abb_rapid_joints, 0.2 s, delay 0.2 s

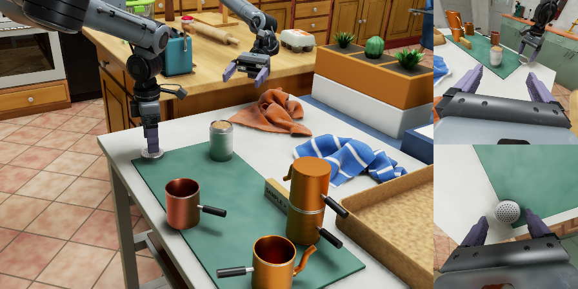R joints 87 9 -115 114 -67 -13 -39, 308 -19 853, 1 0 -100, 80 -60 1, 80. L joints -11 74 -13 102 -39 51 -151, 382 296 955, 18 -95 -24, -98 -18 1, 94. Torso joints 439. Base. Camera 1038 -688 1368, -53 70 -47, 79 61 0
T_ROB_R: MoveAbsJ [87.3,8.8,-115.4,114.3,-67.4,-13.1,-39.4], vmax, fine, tool0;
T_ROB_R: g_MoveTo 80.0;
T_ROB_L: MoveAbsJ [-11.0,73.6,-13.2,101.9,-39.4,50.7,-151.2], vmax, fine, tool0;
T_ROB_L: g_MoveTo 94.0;
Set_torso [438.6];
Set_base [0.0,0.0,0.0];

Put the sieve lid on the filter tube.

T_ROB_R: MoveAbsJ [86.4,8.9,-116.2,113.3,-66.6,-13.9,-40.5], vmax, fine, tool0;
T_ROB_R: g_MoveTo 77.0;
Set_base [-0.1,0.0,0.0];
